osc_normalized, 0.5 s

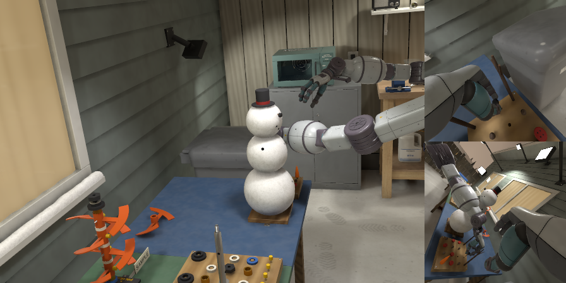R 719 -345 357, 46 32 -83, 33 80 50, 78, tips 21 9 153, 30 107 154, 6 107 154. L 924 -156 57, 0 -15 -99, -98 17 -3, 3, tips 21 -41 152, 24 -75 155, 9 -54 86. Base. Camera 484 1828 914, 31 -90 -32, -95 -30 -10

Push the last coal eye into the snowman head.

[0.000, 0.000, 0.000, 0.000, 0.000, 0.000, -0.31, 0.000, 0.000, 0.000, 0.000, 0.000, 0.000, 0.000, 0.000, 0.000, -0.384, 0.109, 0.394, -0.219, -0.366, 0.213, 1.00, 0.000, 0.000, 0.000, 0.000, 0.000, 0.000, 0.001, -0.002, -0.030, 0.000, 0.000, 0.000]
